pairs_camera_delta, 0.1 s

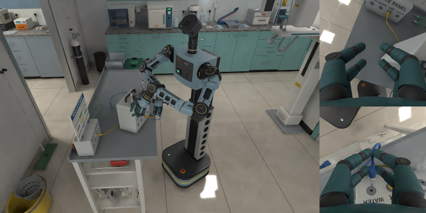R -16 61 1614, -8 90 43, -30 39 -87, 0, tips 19 -8 132, 19 7 131, -19 12 131, -19 -13 131. L -161 41 1279, -57 70 42, -37 -68 63, 25, tips 19 21 131, 19 -21 131, -19 -21 131, -19 20 132. Base. Camera 1928, -1 -80 -60

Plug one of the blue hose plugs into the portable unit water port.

R: position x=-11 y=-2 z=+4 rotation rx=+0.3 ry=+0.0 rz=+0.8 thumb thumb_x=-1 thumb_y=+33 thumb_z=-24 index index_x=+0 index_y=-43 index_z=-37 middle middle_x=+0 middle_y=-42 middle_z=-33 ring ring_x=+0 ring_y=+42 ring_z=-33 | L: position x=+0 y=+0 z=+0 rotation rx=-0.1 ry=+0.0 rz=+0.0 ring ring_x=+0 ring_y=+0 ring_z=+0 | base forward=+0 left=+0 turn_left=+0.0
